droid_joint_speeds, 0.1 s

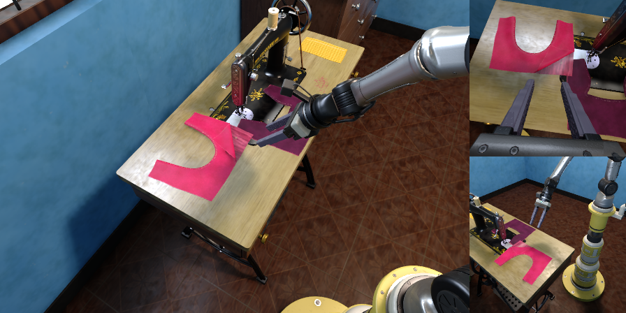R joints 40 0 54 93 85 26 59, 417 -216 878, 63 4 -77, 6 -100 0, 44. Camera 227 237 1464, 31 -50 -81, -86 -51 -1

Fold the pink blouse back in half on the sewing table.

[-0.44, -0.19, 0.97, -0.76, 1.26, 0.03, -0.87, 0.50]
